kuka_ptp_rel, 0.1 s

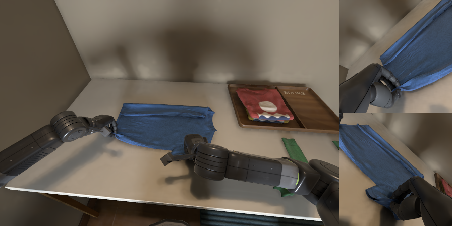R joints 58 29 -77 129 21 -97 76, 389 -32 822, 5 3 -100, 99 15 5, 0, tips 16 44 122, 22 57 126, 5 55 124, -13 51 121, -27 53 109. L joints 26 63 -31 118 43 -61 37, 465 301 806, 5 -3 -100, -99 12 -5, 0, tips 17 -43 122, 22 -58 125, 4 -58 125, -12 -53 122, -28 -55 109. Torso joints 241. Base. Head 6 41. Camera 119 10 1330, 69 7 -72, 10 -100 -1

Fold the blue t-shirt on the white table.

R: PTP_REL {A1 1.38, A2 0.15, A3 0.38, A4 -0.67, A5 1.89, A6 0.61, A7 -0.03}
L: PTP_REL {A1 0.50, A2 -0.01, A3 0.09, A4 -0.20, A5 0.88, A6 -0.38, A7 -0.30}
L: SET_middle({middle_x -0.4, middle_y 1.0, middle_z 0.0})
L: SET_ring({ring_x 0.0, ring_y 0.9, ring_z 0.0})
L: SET_little({little_x 0.0, little_y 0.9, little_z 0.0})
